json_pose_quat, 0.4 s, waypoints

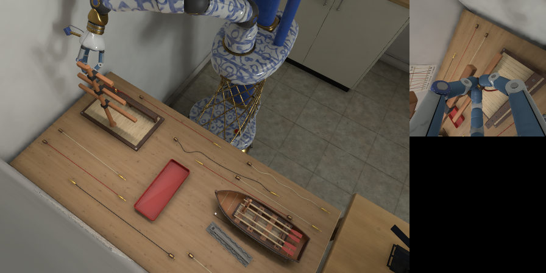R 640 -362 270, 62 1 -79, -79 1 -62, 6, tips 0 -8 145, 11 4 144, -12 5 144. Base. Camera 1037 388 1152, -42 -22 -88, -55 83 6
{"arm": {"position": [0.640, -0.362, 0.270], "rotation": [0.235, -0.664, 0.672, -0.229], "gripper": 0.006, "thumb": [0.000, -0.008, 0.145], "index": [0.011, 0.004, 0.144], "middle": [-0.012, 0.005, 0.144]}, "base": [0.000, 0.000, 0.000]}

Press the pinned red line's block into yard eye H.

{"arm": {"position": [0.642, -0.361, 0.269], "rotation": [0.237, -0.664, 0.667, -0.240], "gripper": 0.000, "thumb": [0.000, -0.006, 0.143], "index": [-0.010, 0.001, 0.132], "middle": [0.008, 0.001, 0.132]}, "base": [0.000, 0.000, 0.001]}
